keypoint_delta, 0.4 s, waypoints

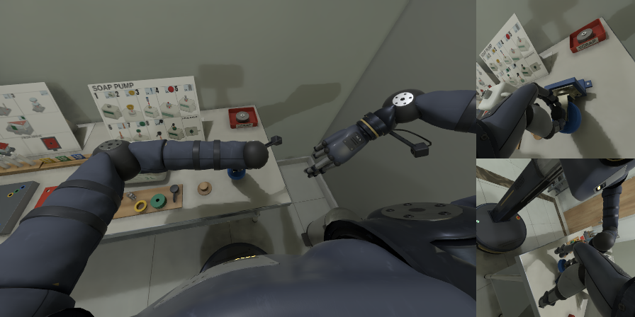R 256 412 272, -22 94 27, -77 0 -64, 96, tips 15 -8 124, 24 102 125, 6 102 126, -10 40 66, -22 39 60. L -7 518 330, 0 100 -1, 57 0 -82, 23, tips 16 -27 124, 24 -65 125, 7 -65 125, -10 -40 63, -21 -39 56. Base. Head -16 55. Camera 1416, 0 82 57, 100 0 0

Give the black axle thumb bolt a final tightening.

R500500500496500498503500504t500500500i500499500m500500500r500500500l501500500 L500500501470500507529500491t503466486i498517494m499517492r500500496l500500497 B500500500
